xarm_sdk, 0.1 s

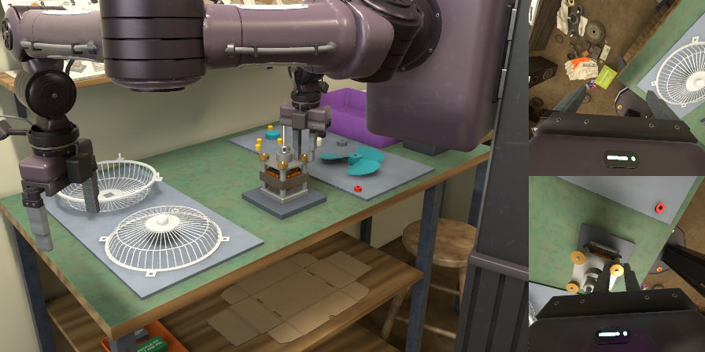R 388 -134 124, 0 1 -100, -98 -18 -1, 24. L 443 462 196, 0 0 -100, 33 -95 0, 110. Base. Camera -218 866 589, 54 -74 -41, -81 -58 -1
right.set_servo_cartesian([387.8, -134.3, 123.7, -179.7, 0.3, -79.8])
right.set_gripper_position(183)
left.set_servo_cartesian([443.2, 461.5, 196.4, 179.8, -0.1, 19.0])
left.set_gripper_position(850)
base.move(0.0, 0.0, 0.0)

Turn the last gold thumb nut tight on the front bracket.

right.set_servo_cartesian([387.8, -136.3, 123.2, -180.0, -0.2, -105.8])
right.set_gripper_position(0)
left.set_servo_cartesian([443.3, 461.9, 196.1, 179.9, -0.1, 19.1])
base.move(0.1, -0.1, 0.0)
